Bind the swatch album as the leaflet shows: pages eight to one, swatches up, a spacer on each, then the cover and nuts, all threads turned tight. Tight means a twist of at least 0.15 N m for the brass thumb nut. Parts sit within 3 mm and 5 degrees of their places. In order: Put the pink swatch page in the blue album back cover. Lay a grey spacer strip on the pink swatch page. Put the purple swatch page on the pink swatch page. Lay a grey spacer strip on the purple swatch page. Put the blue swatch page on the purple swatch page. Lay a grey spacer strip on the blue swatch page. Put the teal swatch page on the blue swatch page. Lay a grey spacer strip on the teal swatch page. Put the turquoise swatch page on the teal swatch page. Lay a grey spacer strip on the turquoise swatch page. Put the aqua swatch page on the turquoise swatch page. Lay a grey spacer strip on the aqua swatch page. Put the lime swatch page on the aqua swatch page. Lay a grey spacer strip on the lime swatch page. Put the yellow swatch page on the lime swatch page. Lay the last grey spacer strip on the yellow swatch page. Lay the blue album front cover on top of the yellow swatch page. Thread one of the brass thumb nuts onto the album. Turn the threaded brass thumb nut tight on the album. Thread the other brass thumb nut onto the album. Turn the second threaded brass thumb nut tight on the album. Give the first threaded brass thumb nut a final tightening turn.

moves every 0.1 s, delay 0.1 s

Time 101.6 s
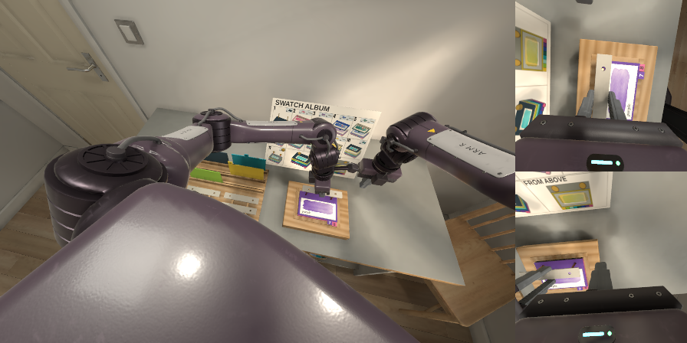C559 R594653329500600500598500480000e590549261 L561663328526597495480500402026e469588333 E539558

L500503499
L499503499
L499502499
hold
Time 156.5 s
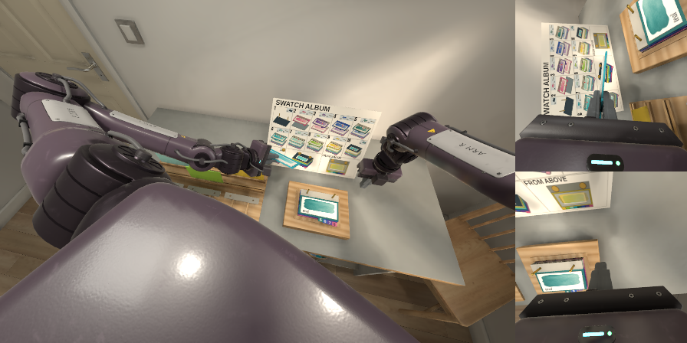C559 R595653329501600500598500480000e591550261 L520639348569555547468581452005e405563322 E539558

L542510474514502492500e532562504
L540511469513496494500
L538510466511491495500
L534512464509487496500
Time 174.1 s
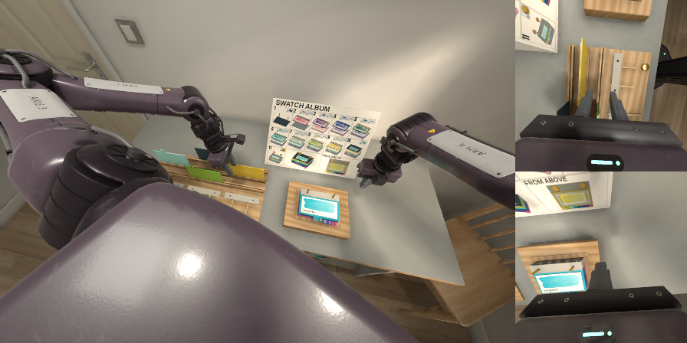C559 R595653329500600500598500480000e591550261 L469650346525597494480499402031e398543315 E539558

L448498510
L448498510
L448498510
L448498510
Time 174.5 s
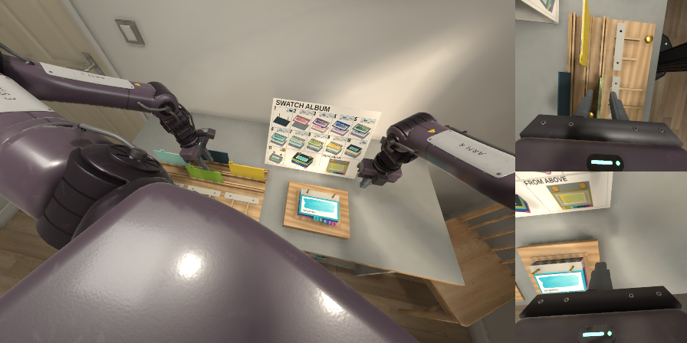C559 R595653329500600500598500480000e591550261 L446650351525597494480499402031e396532308 E539558

L448498510
L448498509499500500500
L448498509
L448498509
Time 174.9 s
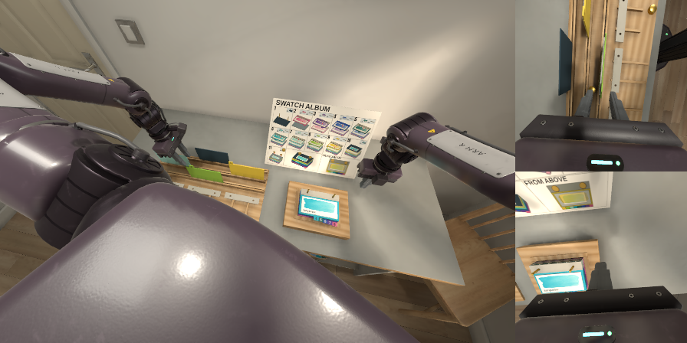C559 R595653329500600500598500480000e591550261 L423649356525597493480498402031e396527306 E539558

L451498509
L455498508
L465498506
L476498504
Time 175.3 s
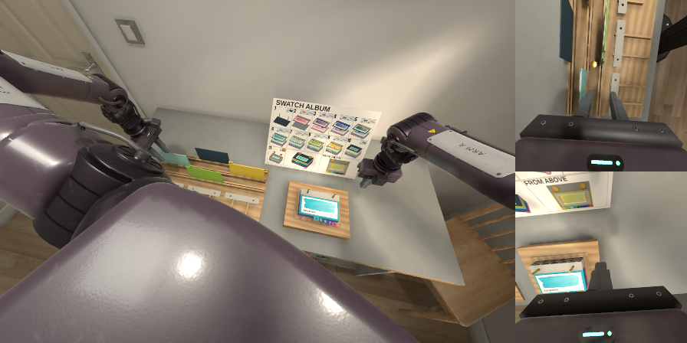C559 R595653329501600500598500480000e591550261 L405649359525597493480498402031e397527307 E539558

L488499501
hold
hold
hold
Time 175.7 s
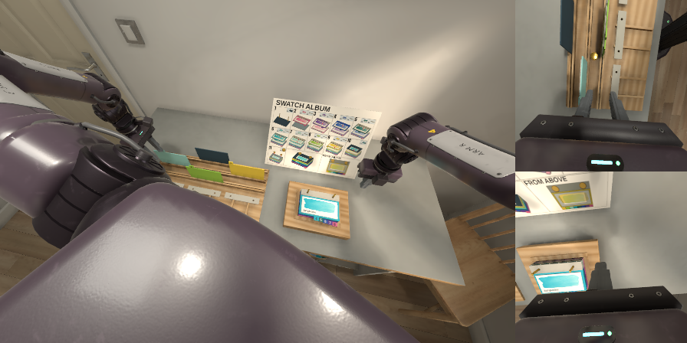C559 R595653329500600500598500480000e591550261 L401649360525597493480498402031e397528307 E539558

hold
hold
L503503508
L505507519501500500500
L507511524
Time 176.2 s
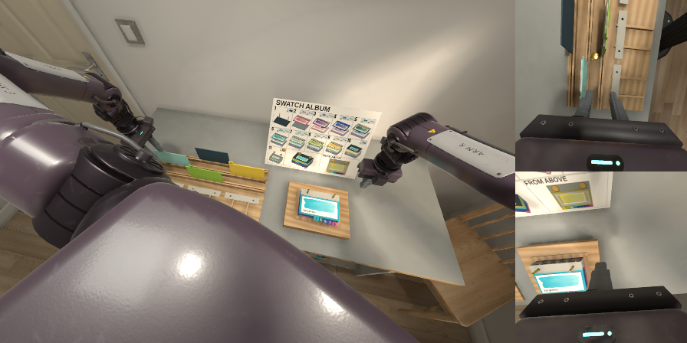C558 R595653329501600500598500480000e591550261 L402650363525597493480498402031e397531310 E539558

L507514524501499500500
L505519515
L501523505
L500523499
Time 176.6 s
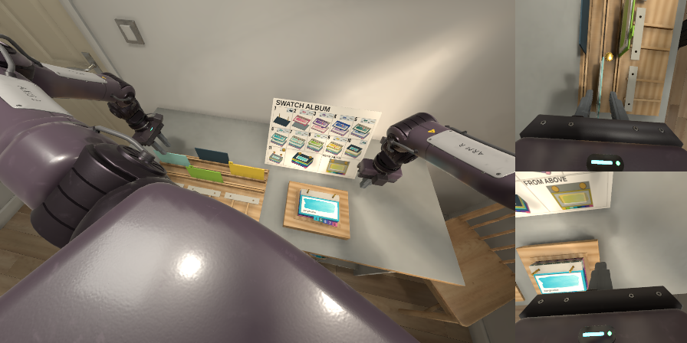C559 R595653329501600500598500480000e591550261 L404656371525597494480499402031e399539314 E539558

L500520498500500500469
L500512498
L500504499
L500500498501500501500
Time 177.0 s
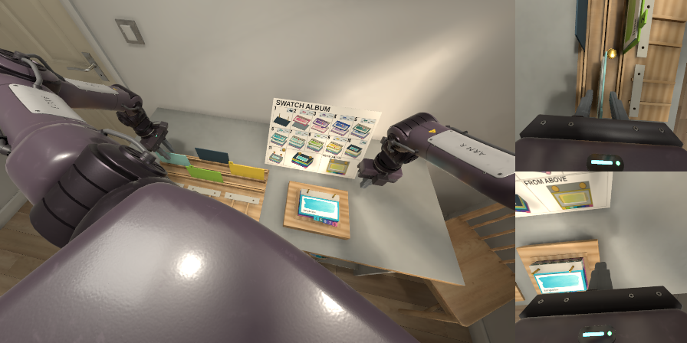C559 R595653329501600500598500480000e592550261 L404665372526596494480499402031e400547317 E539558

hold
hold
hold
hold
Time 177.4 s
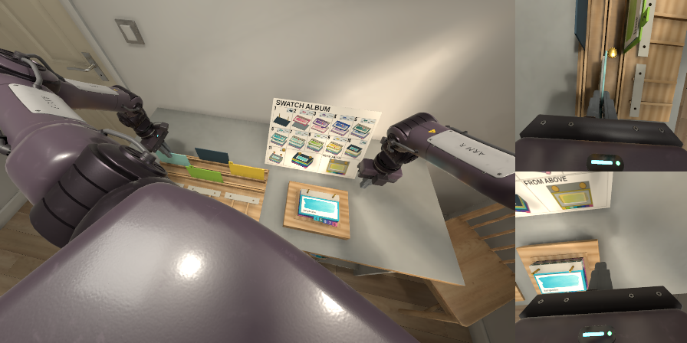C559 R595653329500600500598500480000e592550261 L404665372525597494481499402005e400546317 E539558

hold
hold
hold
L501498496
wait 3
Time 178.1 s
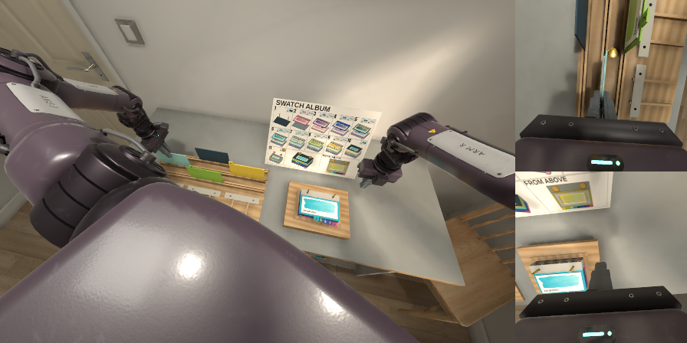C559 R595653329500600500598500480000e592550261 L404665372525597495481500402005e400545317 E539558

L500485497
L500472496500501499500
L500460494505502498500
L501454491511503497500e491456473
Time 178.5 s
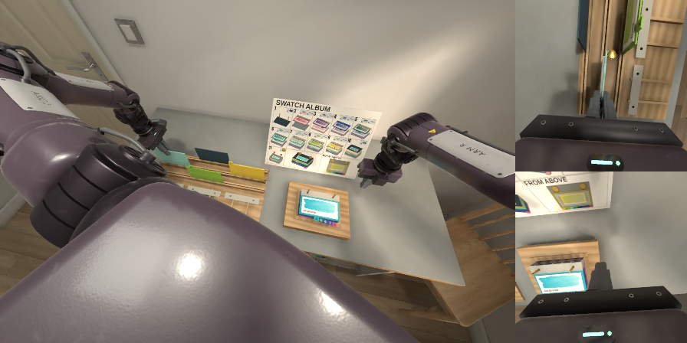C559 R595653329501600500598500480000e592550260 L404658371526597495480501402005e398536313 E539558

L503451488516504496500e490456463
L508454486517505495500e491462458
L521464485517505495500
L534475484516505494500
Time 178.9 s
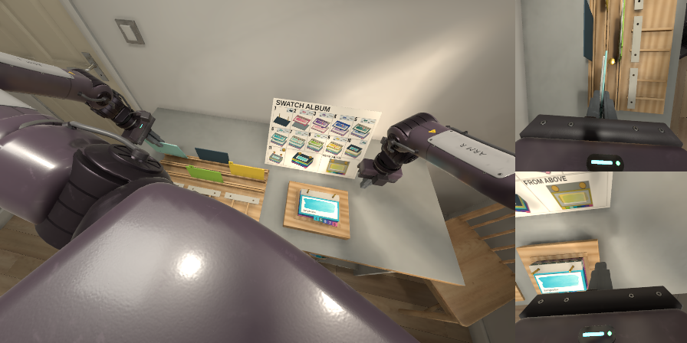C559 R595653329500600500598500480000e591550261 L407638367531594516474525407005e394518295 E539558

L546489484514505494500
L552499485512504494500
L554504485511503494500
L553505485511503495500
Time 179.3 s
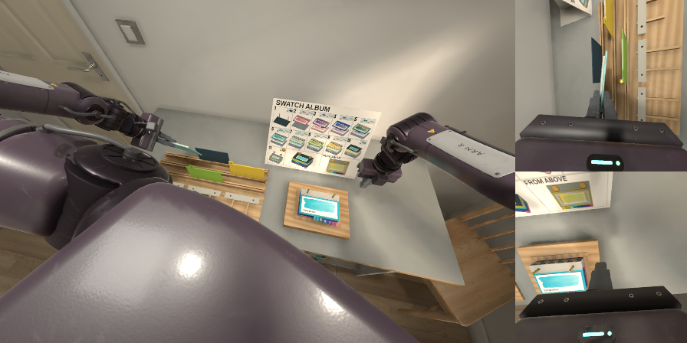C559 R595653330500600500598500480000e591550261 L427634361540586532471545416005e392517287 E539558

L553504484511504495500
L554504484511504495500
L554504484510503494500
L554504484510503494500
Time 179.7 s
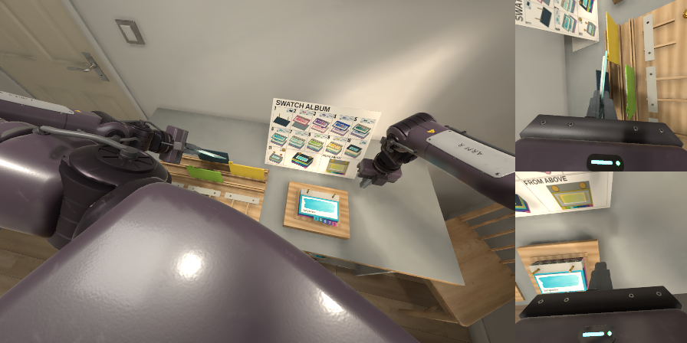C559 R595653329501600500598500480000e591550261 L451637355548576543471560426005e391522290 E539558

L553503484511504495500
L553504484511504495500
L553504484511504495500
L554503483511503494500
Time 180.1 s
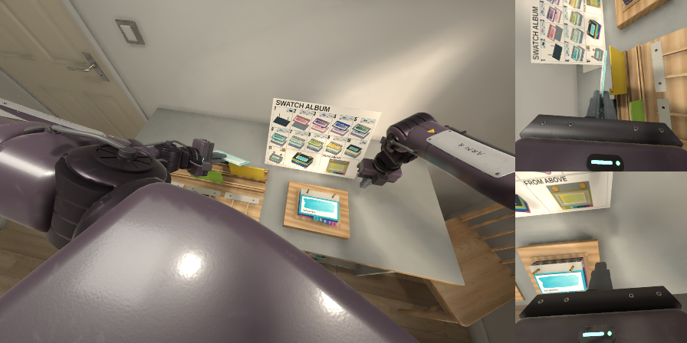C559 R595653330501600500598500480000e591550261 L474639349556564552473574438005e392535303 E539558

L554503483511503494500
L553504483511503495500
L553504483511503495500
L554503483511503495500
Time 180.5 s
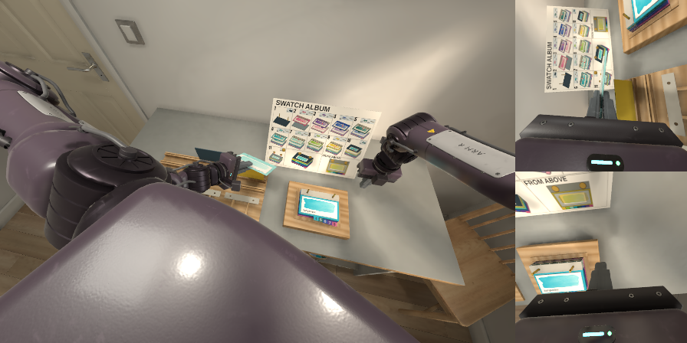C559 R595653329501600500598500480000e591550261 L498641342564551558476585452005e403558320 E539558

L553503482511503495500e549558527
L552504481510501495500e553558518
L551505479509498496500e550562502
L549507476508496497500e544567482
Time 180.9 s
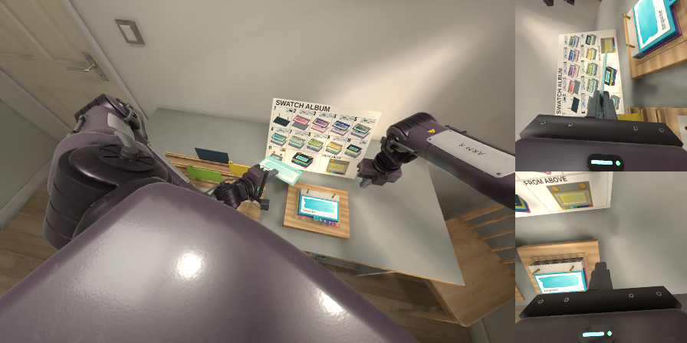C559 R595653329501600500598500480000e591550261 L521643335568537563481592467005e424584327 E539558

L547508473507493497500e542569466
L544509472506490498500e543567451
L542510470505487498500e542562432
L540512469504485498500e541553415
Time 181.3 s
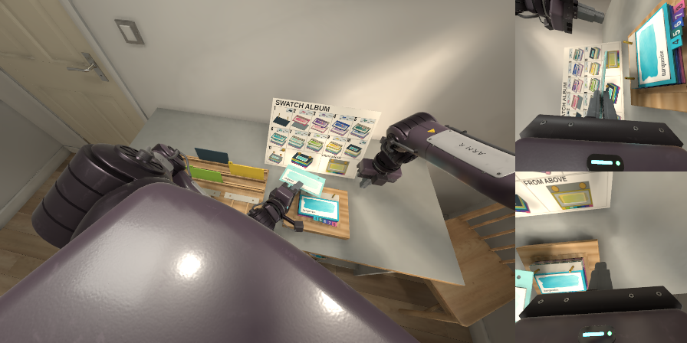C559 R595653329501600500598500480000e591550261 L539646326563529572487596474005e437607314 E539558

L537513471503485499500e542538412
L532514474502487499500e543521422
L520517483501492500500e529508447
L508519492e513502471
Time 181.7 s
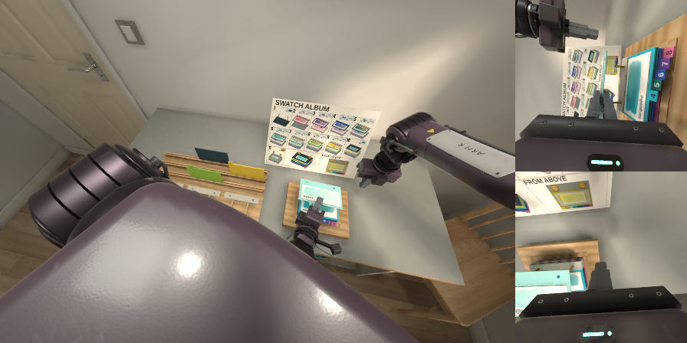C558 R594653330500600500598500480000e590550262 L556654313544524586495597476005e458624274 E539558

L501513498500500499500e503500488
L499504500
hold
hold
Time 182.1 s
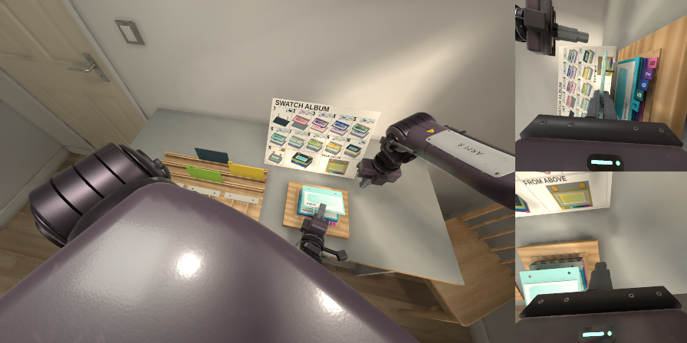C558 R594653330500600500598500480000e590550262 L557658312543524587495597476005e459624271 E539558

hold
hold
L499500501
hold
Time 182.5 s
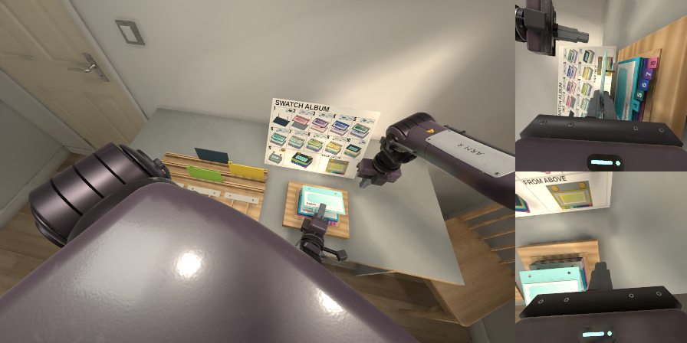C558 R594653330500600500598500480000e590550262 L557658312543524587495597476005e459624271 E539558

hold
L499499500
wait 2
L499499498
L498500498e499500494
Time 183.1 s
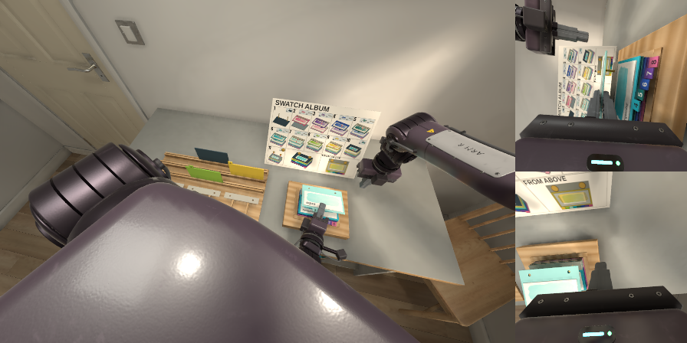C558 R594653330500600500598500480000e590550262 L557658313543524587495597476005e459624271 E539558

L498501498e498500491
L498502499e499500492
L499503499e501500493
L500504499e501500494
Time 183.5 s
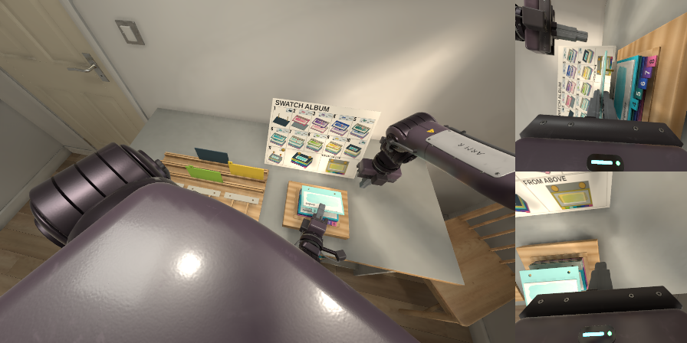C558 R594653330500600500598500480000e590550262 L556659312543524587495597476005e458624268 E539558

hold
hold
hold
hold
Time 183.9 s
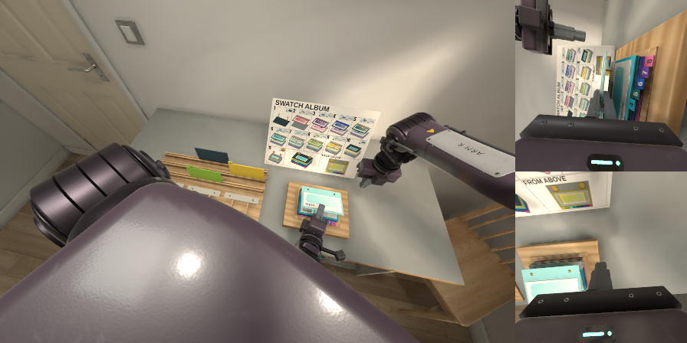C558 R594653330500600500598500480000e590550262 L556660312543524587495597476005e457624266 E539558

hold
L500501499e501500493
L500508499e502499487
L499515499500500500510e504498487
L499511499500500500508e504499492
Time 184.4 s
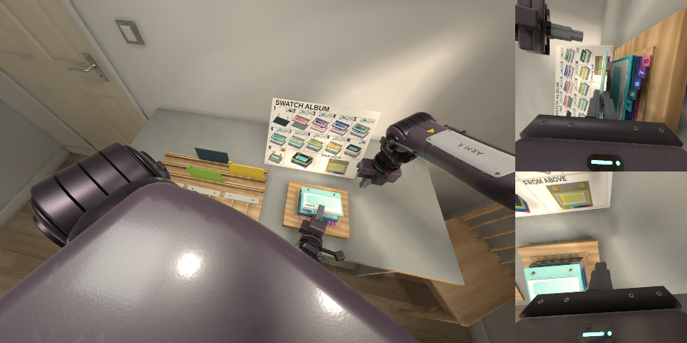C558 R594653330500600500598500480000e590550262 L557664312543523587495597476005e458624262 E539558

hold
hold
hold
hold
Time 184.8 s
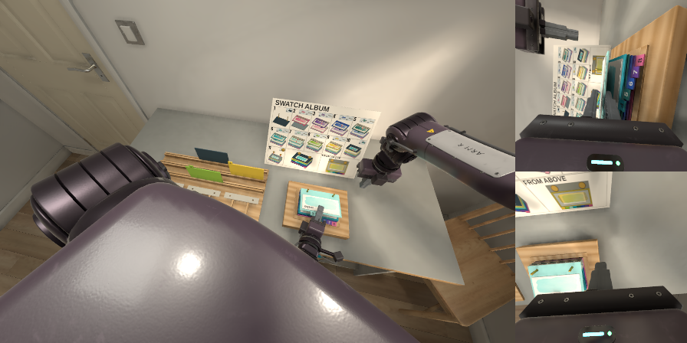C558 R594653330500600500598500480000e590550262 L557665312543524587495597476013e458624261 E539558

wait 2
L497499490e500499490
L495499480500500500520e497497480
L492497477500502500500e489496480
L488495481499504501500e479496487
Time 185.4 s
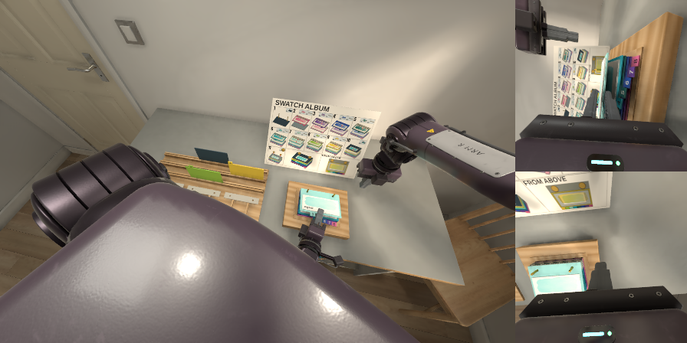C558 R594653330500600500598500480000e590550262 L555665307544524587495597476013e455623255 E539558

L481490491497509502500e461497505
L476484500495514503500
L472482504494516503500
L469483507494517504500
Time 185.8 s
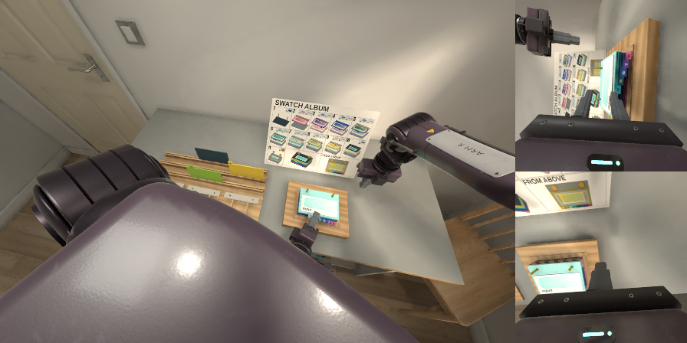C558 R594653330500600500598500480000e590550262 L547660304556530577487595472033e434620262 E539558

L467490513493516506500
L466497521492515507500
L466504528492513508500
L464510532492511510500
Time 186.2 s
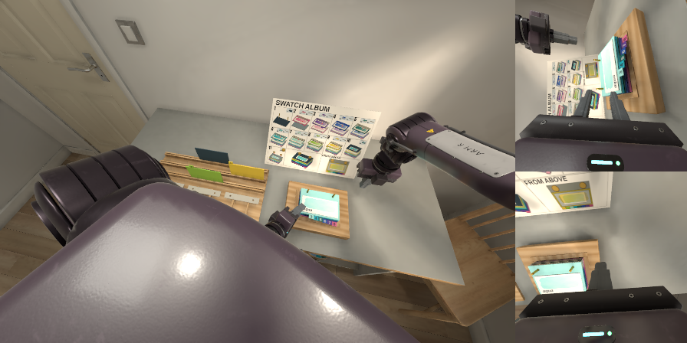C558 R595653330500600500598500480000e591550262 L533657311568544558471590466033e411606284 E539558

L463512533490508511500
L463512531488505512500
L466512525487501512500
L470510518487496511500
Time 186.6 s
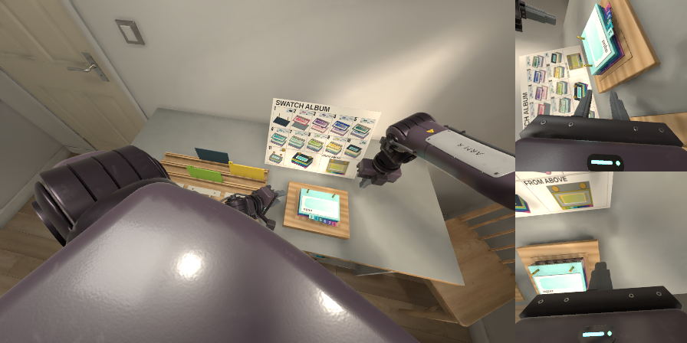C559 R595653329501600500598500480000e591550261 L517662325564564542453577456033e401585303 E539558

L474508511487493511500
L477507507487491511500
L480506504488490510500
L482505502488489510500
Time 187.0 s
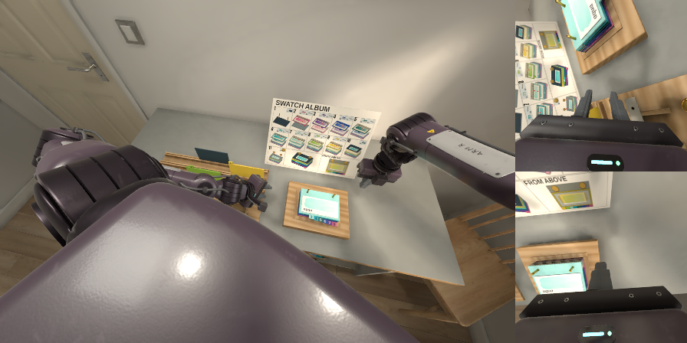C559 R595653329500600500598500480000e591550261 L507665330551579535448561439033e400578309 E539558

L484505500488489510500
L485504499489488510500
L485504498489488510500
L485504498488488510500
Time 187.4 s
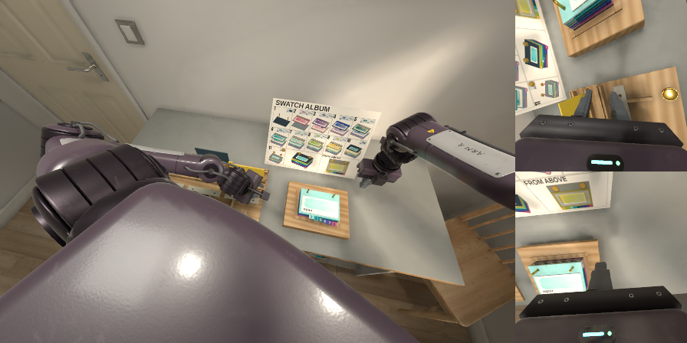C559 R595653329501600500598500480000e591550261 L499668331531591527454539420033e403580311 E539558

L485504498488488510500
L485503498489488509500e519519506
L485503497489488509500e521516509
L485504497488488510500e520514511
